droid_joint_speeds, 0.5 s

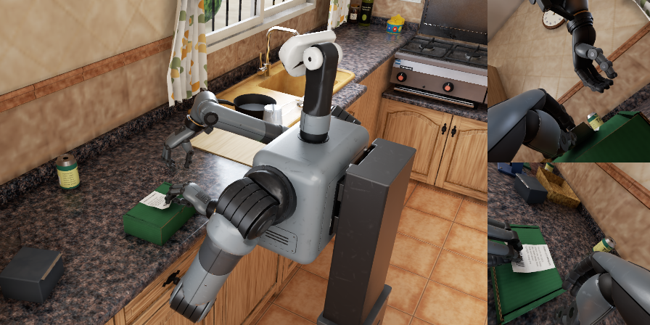R joints 29 44 -24 113 55 -80 3, 572 -159 1037, -6 -4 -100, 74 67 -8, 27, tips 17 25 123, 25 68 125, 6 68 125, -15 69 121. L joints 20 15 -72 90 -73 -82 99, 504 -53 991, 84 10 -54, -53 -7 -84, 0, tips 17 -44 122, 24 -56 124, 6 -58 124, -13 -55 120. Torso joints 747. Base. Camera -345 917 1866, 46 -73 -50, -84 -55 4

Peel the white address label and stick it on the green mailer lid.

[0.18, -0.34, -0.36, -0.05, -0.52, -0.22, 0.90, 0.73, 0.000, 0.000, 0.000, 0.000, 0.000, 0.000, 0.000, 0.000, 0.000, 0.000, 0.000, 0.000, 0.00, -0.02, -0.03, 0.00, 0.00, -0.08, -0.01, 1.00, 0.005, -0.030, -0.017, 0.000, 0.020, -0.009, 0.000, 0.012, -0.005, 0.001, 0.005, -0.002, 0.000, 0.000, 0.000, 0.000]
